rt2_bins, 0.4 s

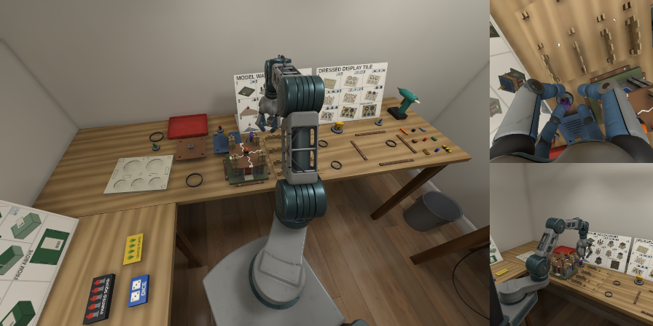R 587 -298 135, 0 -1 -100, -10 100 -1, 38, tips 0 -28 157, 29 0 157, 0 28 157, -28 0 158. Base. Camera 9 127 706, 57 -30 -76, -46 -89 0

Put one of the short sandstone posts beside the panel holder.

0 107 176 166 129 128 71 195 128 128 128 128 128 128 128 128 128 128 128 128 128 128 128
